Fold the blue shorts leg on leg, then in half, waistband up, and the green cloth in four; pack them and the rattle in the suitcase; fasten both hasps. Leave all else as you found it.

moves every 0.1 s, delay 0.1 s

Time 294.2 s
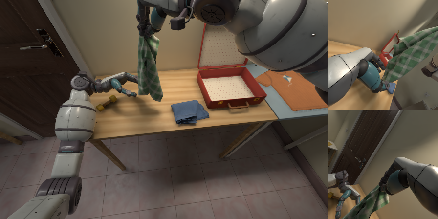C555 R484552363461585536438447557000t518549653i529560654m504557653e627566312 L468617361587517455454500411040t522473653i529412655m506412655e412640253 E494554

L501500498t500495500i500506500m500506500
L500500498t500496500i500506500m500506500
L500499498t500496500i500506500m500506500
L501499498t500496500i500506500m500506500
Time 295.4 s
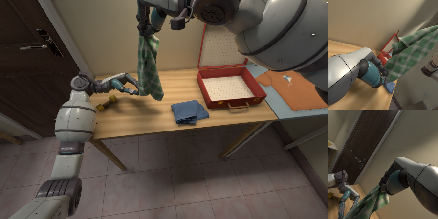C555 R484552363461585536438447557000t518549653i529560654m504557653e627566312 L468617360587517455454500411000t521455653i529436654m506436654e412641252 E494554

Lt500495500m500504500
Lt500495500
Lt500494500
Lt500493499
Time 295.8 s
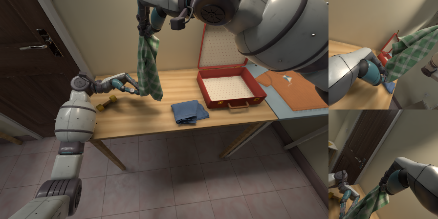C555 R484552363461585536438447557000t518549653i529560654m504557653e627566312 L468617360587517455454500411000t521452654i530437655m506440654e412641252 E494554

Lt501491497i500506498m500502499
Lt502479492i499515494m501506497
Lt504468486i499523490m501510495
Lt505464483i498526488m501511494
hold
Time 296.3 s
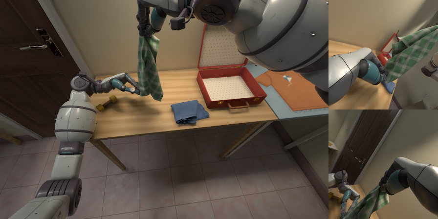C555 R484552363461585536438447557000t518549653i529560654m504557653e627566312 L468617360587517455454500411000t520448653i529438655m504443653e412641252 E494554

Lm503508495
L498499499
L496498500501499501500
L494496500501499503500
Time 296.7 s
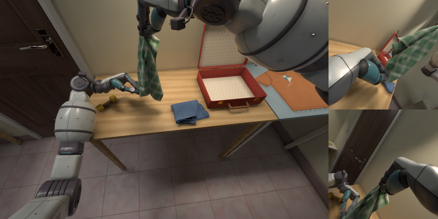C555 R484552363461585536438447557000t518549653i529560654m504557653e627566312 L467617360588518455454500411000t522449653i531439654m509442653e411641252 E494554

L493495500502499504500
L492493500502498504500
L491493500502498504500t504465483
L490492500502498504500e494498500
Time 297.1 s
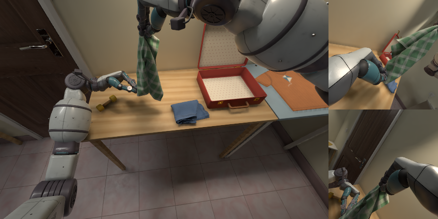C555 R484552363461585536438447557000t518549653i529560654m504557653e627566312 L464614360587525458457500410000t522449653i531439654m510442653e408639251 E494554

L490492501502498504500
L490492501502498504500
L490493501502498505500
L491493500502498504500t499500500i499499500m496495501
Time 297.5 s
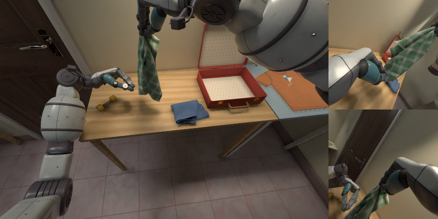C555 R484552363461585536438447557000t518549653i529560654m504557653e627566312 L459611360587531461460499409000t522449653i531439654m510442653e404638251 E494554

L492493500502498504500i499496500m496493501
L493495500502499503500t499501500
L494496500502499502500t500496498i500502498m499498500
L496497500501499502500t501493497i500505498m500501499
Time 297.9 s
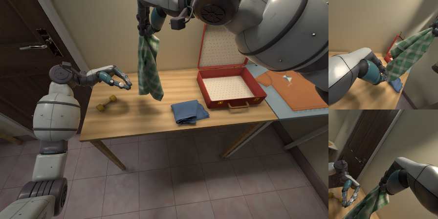C555 R484552363461585536438447557000t518549653i529560654m504557653e627566312 L456609360586537464462500408000t520449653i530435655m506436654e401637251 E494554

Lt501497499i500503500m500501500
hold
Li500502499
hold
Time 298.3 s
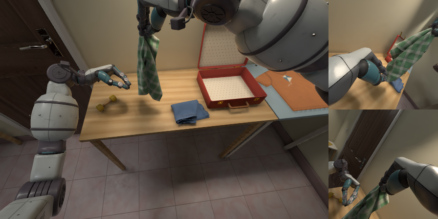C555 R484552363461585536438447557000t518549653i529560654m504557653e627566312 L456609360586538465462500407000t520449653i531436655m506436654e401636251 E494554

hold
hold
hold
hold
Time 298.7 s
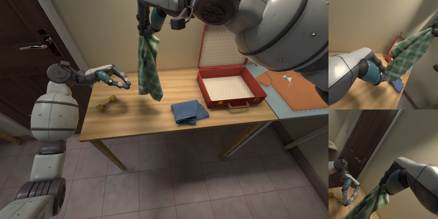C555 R484552363461585536438447557000t518549653i529560654m504557653e627566312 L456609360586538465462500407000t520449653i531435655m506436654e401636251 E494554

hold
hold
hold
hold
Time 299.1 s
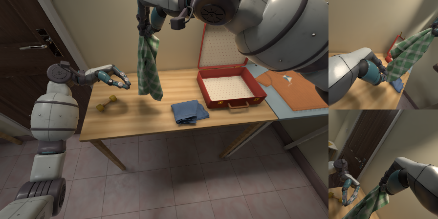C555 R484552363461585536438447557000t518549653i529560654m504557653e627566312 L456609360586538465462500407000t520449653i531435655m506436654e401636251 E494554

hold
Lt501497499
hold
hold
hold
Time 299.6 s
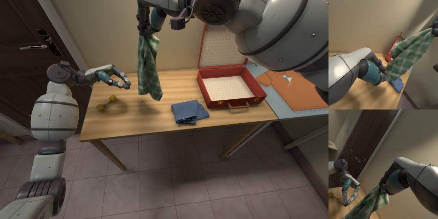C555 R484552363461585536438447557000t518549653i529560654m504557653e627566312 L456609360586538465462500407000t520448653i531435655m506436654e401636251 E494554

hold
hold
hold
hold
hold
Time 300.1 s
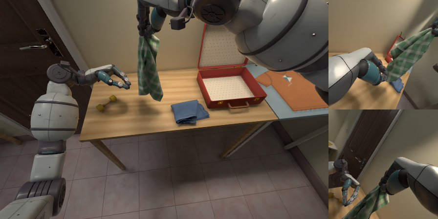C555 R484552363461585536438447557000t518549653i529560654m504557653e627566312 L456609360586538465462500407000t520448653i531435655m506436654e401636251 E494554

hold
hold
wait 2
L499501498500499499500
L499502495500497498500t501505501i500495501m500494501
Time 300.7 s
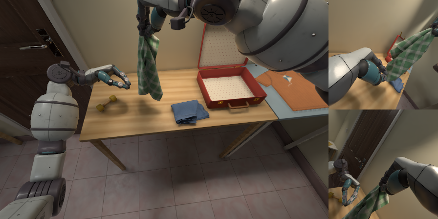C555 R484552363461585536438447557000t518549653i529560654m504557653e627566312 L456609360586538465462500407000t520448653i531435655m506436654e401637250 E494554

L499503493499496497500t501518501i501483501m500487500
L498504492499496497500t500527501i500479501m500475500
L498504492500496497500t500522500i499479500
L499505492500495497500t500511499i498488499m500486500
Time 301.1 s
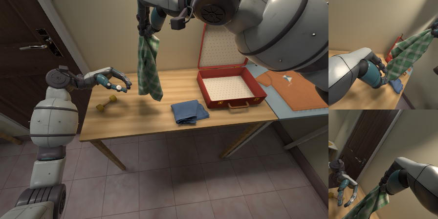C555 R484552363461585536438447557000t518549653i529560654m504557653e627566312 L455610357589534470468501405031t521469654i531417656m506417655e402640244 E494554

L500505492499495496500i499495499
L499506491499495495500
L499506490500494495500
L499505490500493496500
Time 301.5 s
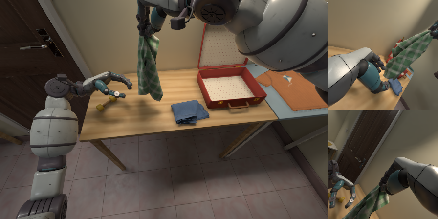C555 R484552363461585536438447557000t518549653i529560654m504557653e627566312 L455612354593528477475502403045t521475653i530409655m506409655e405644235 E494554

L500506490499493496500
L500506490499493495500
L500507490499493494500
L500507491499493494500
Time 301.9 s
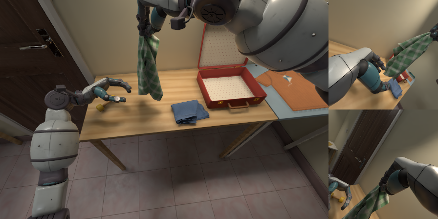C555 R484552363461585536437447557000t518549653i529560654m504557653e627566312 L455614350597522487486503401046t521475653i530409655m506408655e410649224 E494554

L500506491499493495500
L501507491499492495500
L501507492499492494500
L501507493499492494500
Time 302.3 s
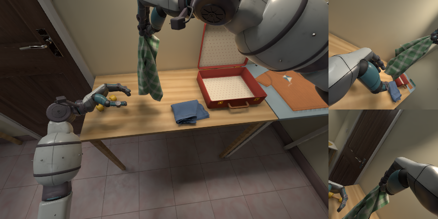C555 R484552363461585536437447557000t518549653i529560654m504557653e627566312 L455617347599514498498502400046t521475653i530409655m506408655e418652214 E494554

L501507494500492494500
L501507494500491494500e514504476
L502507495500491494500e505502474
L504507495500492494500e509502476
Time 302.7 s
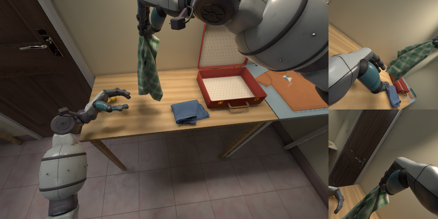C555 R484552363461585536438447557000t518549653i529560654m504557653e627566312 L455620345599505511511501401046t521475653i530409655m506408655e423654204 E494554

L508508497500492494500e512502478
L515508498501491495500e511501478
L521509499502491495500e509500478
L524508499502491495500e510500480
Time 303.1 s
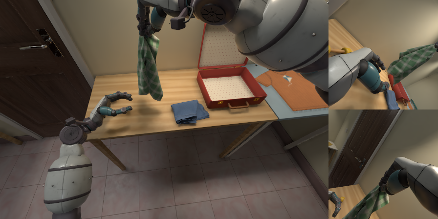C555 R484552363461585536437447557000t518549653i529560654m504557653e627566312 L460623344597497524524501403046t521475653i530409655m506408655e428654194 E494554

L526507499501492495500e510500483
L527507500501492495500e510500485
L526505501501492495500e510500488
L525505500501492495500e508500490
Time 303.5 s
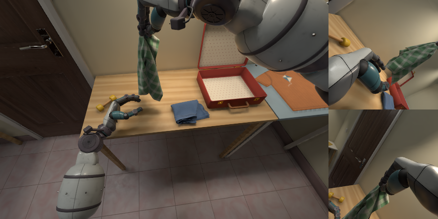C555 R484552363461585536437447557000t518549653i529560654m504557653e627566312 L471625345593490535535501406046t521475653i530409655m506408655e432655188 E494554

L523503501501494496500e502500494
L521501502501495497500e496499499
L519500503e488498504
L517499504e483498509
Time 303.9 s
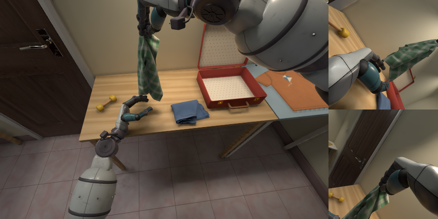C555 R484552363461585536438447557000t518549653i529560654m504557653e627566312 L480626347589484543543500410046t521475653i530409655m506408655e431654188 E494554

L516497506e492500511
L515496508
L514496508
L513496507e505502510
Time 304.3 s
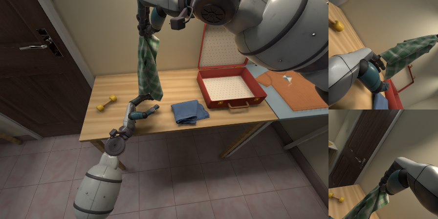C555 R484552363461585536437447557000t518549653i529560654m504557653e627566312 L487625350589484543543500410046t521475653i530409655m506408655e431655192 E494554

L511496506e501501510
L509497505e502501508
L506498503e503501505
Le501501502
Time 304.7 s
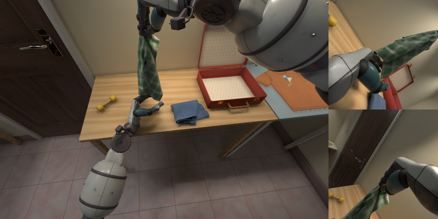C555 R484552363461585536437447557000t518549653i529560654m504557653e627566312 L492623352589484543543500410046t521475653i530409655m506408655e431655195 E494554

hold
hold
hold
hold
hold
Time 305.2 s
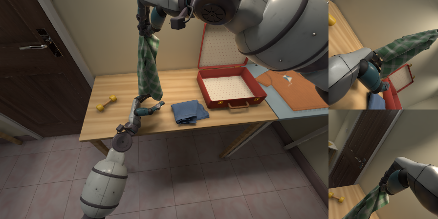C555 R484552363461585536438447557000t518549653i529560654m504557653e627566312 L492623352589484543543500410046t521475653i530409655m506408655e431655195 E494554

Lt500497501i500503500m500503500
L500499500t500495501i500505500m500505500
L499499500t500495500i500505500m500505500
L499499500t500494500i500505500m500505500
L499499500t500495500i500505500m500505500
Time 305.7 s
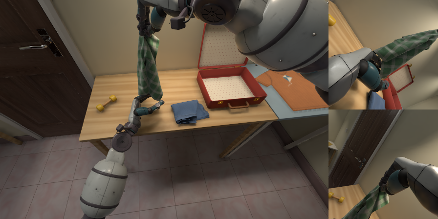C555 R484552363461585536438447557000t518549653i529560654m504557653e627566312 L491623352589484543543500410034t521469653i530415655m506414655e431655195 E494554

L499498500t500496500i500505500m500505500
Lt500495500i500505500m500505500
L499499499t500495500i500505500m500505500
Lt500495500i500505500m500505500
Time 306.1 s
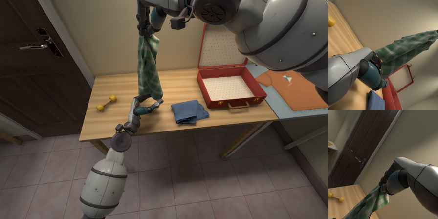C555 R484552363461585536438447557000t518549653i529560654m504557653e627566312 L491622352589484543543500410022t521463654i530421655m506421655e431655195 E494554

Lt500495500i500506500m500505500
Lt500495500i500506500m500505500
Lt500495500i500506500m500505500
Lt500495500i500506500m500506500
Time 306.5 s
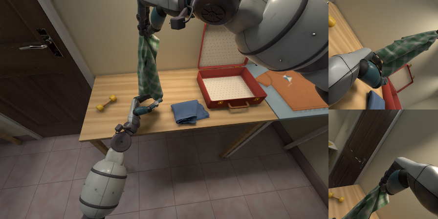C555 R484552363461585536438447557000t518549653i529560654m504557653e627566312 L491622352589484543543500410009t522457654i530428655m506427655e431655195 E494554

Lt500495500i500506500m500506500
Lt500495500i500506500m500506500
Lt500494500i500507500m500506500
Lt500494500i500506499m500506500
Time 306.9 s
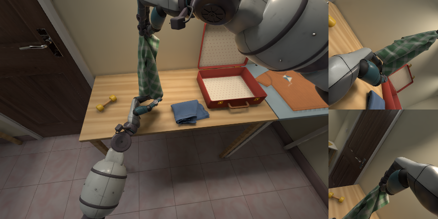C555 R484552363461585536438447557000t518549653i529560654m504557653e627566312 L491622352589484543543500410000t522452654i530434656m506434655e431655195 E494554

Lt500493499m500505499
Lt501490497i499509497
Lt502476491i499517493m501506496
Lt504464484i498525489m501510494
Lt505461482i497527487m501510494
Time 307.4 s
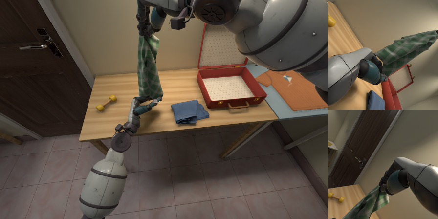C555 R484552363461585536438447557000t518549653i529560654m504557653e627566312 L491622352589484543543500410000t522450654i531436655m506440653e431655195 E494554

hold
hold
L499498499500501501500e496499500
L497496497499502502500e493498500
L496493495498502503500e492498499
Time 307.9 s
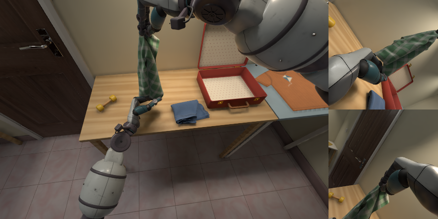C555 R484552363461585536438447557000t518549653i529560654m504557653e627566312 L490621351590486541542500409000t522450654i531436655m506441652e430655195 E494554

L496493494498502504500e492498498
L495491493499503505500e494499499
L495491493499504506500e496499499
L494490492498504506500e495499499
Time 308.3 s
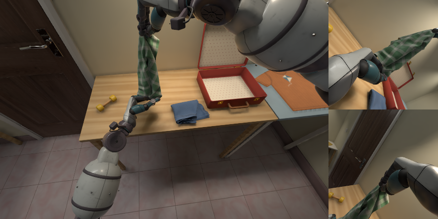C555 R484552363461585536437447557000t518549653i529560654m504557653e627566312 L489618348592493538538501408000t522449654i531436655m506441652e428655194 E494554

L494490492498503505500e492498500
L494490492498503506500
L495491493498504506500
L495491493498503505500
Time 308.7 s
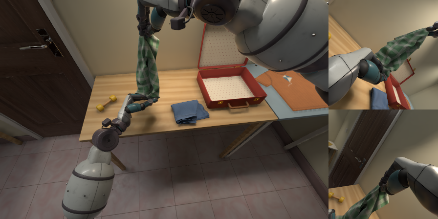C555 R484552363461585536438447557000t518549653i529560654m504557653e627566312 L486614345594502534534500406000t522449654i531436655m506441652e424654195 E494554

L495492494498503504500
L497493495499503504500
L498495496499502503500
L498497498
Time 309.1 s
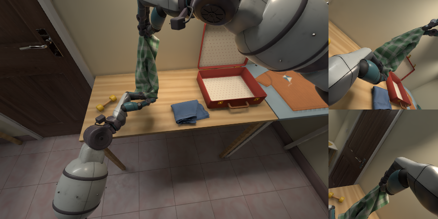C555 R484552363461585536438447557000t518549653i529560654m504557653e627566312 L485612342595508530531500405000t521449654i531436655m506442652e420653195 E494554

L499499499
hold
hold
hold
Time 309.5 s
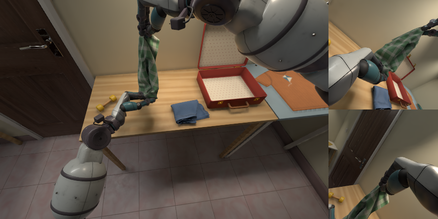C555 R484552363461585536438447557000t518549653i529560654m504557653e627566312 L485611342595508530530500405000t521449654i531436655m506442652e420653195 E494554

hold
hold
hold
hold
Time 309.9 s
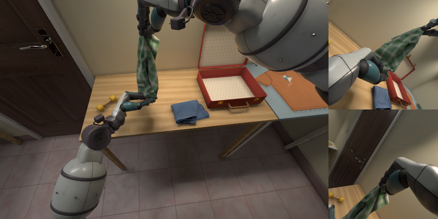C555 R484552363461585536438447557000t518549653i529560654m504557653e627566312 L485611342595508530530500405000t521449654i531436655m506442652e420653195 E494554

hold
hold
hold
hold
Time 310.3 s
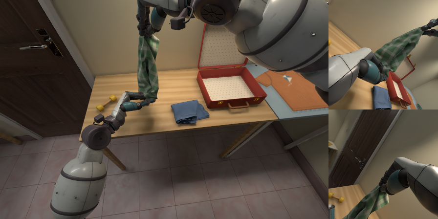C555 R484552363461585536438447557000t518549653i529560654m504557653e627566312 L485611342595508530530500405000t521449654i531436655m506442652e420653195 E494554

hold
hold
hold
hold
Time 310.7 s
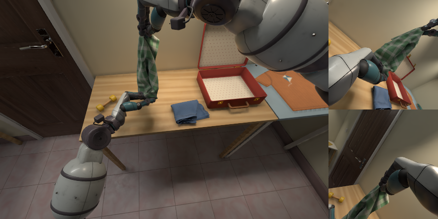C555 R484552363461585536438447557000t518549653i529560654m504557653e627566312 L485611342595508530530500405000t521449654i531436655m506442652e420653195 E494554

hold
hold
hold
hold
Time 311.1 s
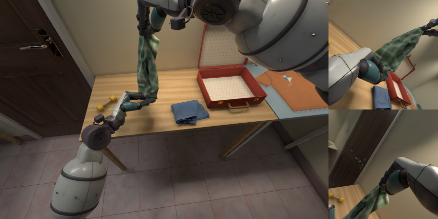C555 R484552363461585536438447557000t518549653i529560654m504557653e627566312 L485611342595508530530500405000t521449654i531436655m506442652e420653195 E494554

hold
hold
hold
hold
hold
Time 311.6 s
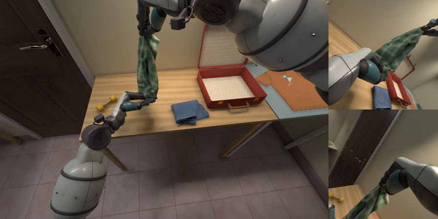C555 R484552363461585536438447557000t518549653i529560654m504557653e627566312 L485611342595508530530500405000t521449654i531436655m506442652e420653195 E494554

hold
hold
hold
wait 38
R502500500 L497498500501501502500
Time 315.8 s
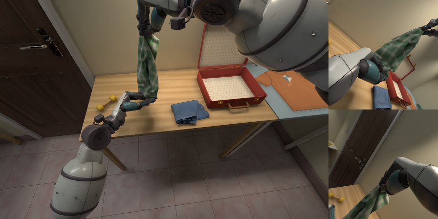C555 R484552363461585536438447557000t518549653i529560654m504557653e627566312 L485611342595508530530500405000t521449654i531436655m506441652e420653195 E494554

R505500501 L494496500501502504500
R506500501 L492494501501502505500
R506501501 L492494501502502505500
R507501501 L492493501502502506500
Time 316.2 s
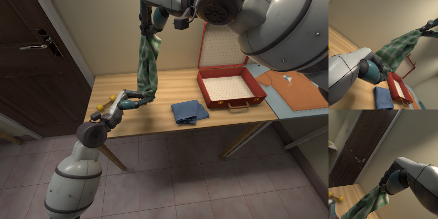C555 R486552363461585536438447557000t518549653i529560654m504557653e629566311 L482610342595514528528504404000t521449654i531436655m506442652e414651198 E494554

R508501501 L491492501502503506500
R508500501500501500500 L490491501502503506500
R508500501 L489490501502503507500
R508501501 L489490501502503508500
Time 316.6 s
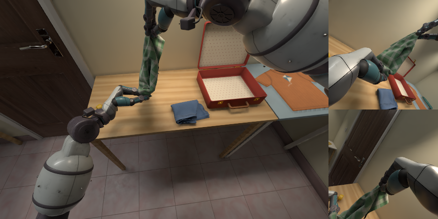C555 R490552364461585536438447558000t518549653i529560654m504557653e632565309 L477606342594523525523509403000t521449654i532436655m506442652e404648202 E494554

R509502502 L489489501502504508500
R510502502500501500500 L488488502502504508500
R510502502 L488487502503504509500
R509502501 L489487502503504509500
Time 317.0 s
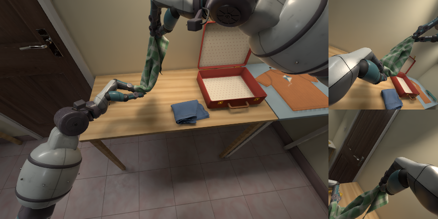C555 R494553365461585537438447558000t518549653i529560654m504557653e635565306 L472602342592534521517515402000t521449654i532436655m506442652e393642209 E494554

R509502501 L489485502503504509500
R508502501499501500500e508495494 L489484502503504510500
R508503501 L489484502503504510500
R507503501 L490484502503504510500
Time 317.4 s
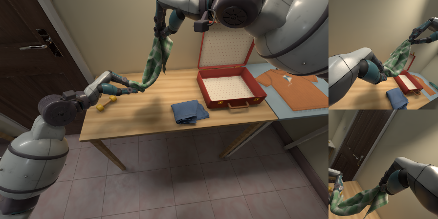C555 R497554365462585536439447559000t518549653i529560654m504557653e639564303 L467595343587546517509520402000t521449654i532436655m506442652e383635216 E494554

R507504501 L491483502503504510500
R506503500500501500500 L493481503503504510500
R504503500 L494481503503504511500
R503504500 L495481503504504511500
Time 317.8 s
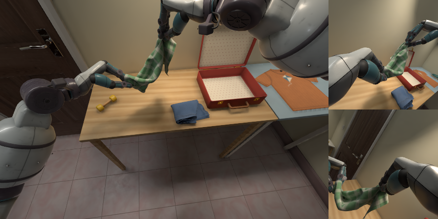C555 R500556365462585537439447560000t518549653i529560654m504557653e641564301 L464588344580558515499525403000t521449654i532436655m506442652e374627225 E494554

R503505501500501500500 L495481503506502510500
R503505500 L496480503507500508500
R503506499500501499500 L497479502508500508500
R503507500 L497479502509500508500
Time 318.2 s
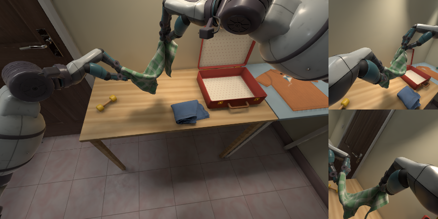C555 R501558366463585537440448560000t518549653i529560654m504557653e642565300 L462580345571567520494534406000t521449654i532436655m506442652e369621231 E494554

R503508500 L497479502509499508500
R502508500499501500500 L497479503509499508500e497492513
R502508499 L498478503509500508500
R502509499 L498479503508500508500
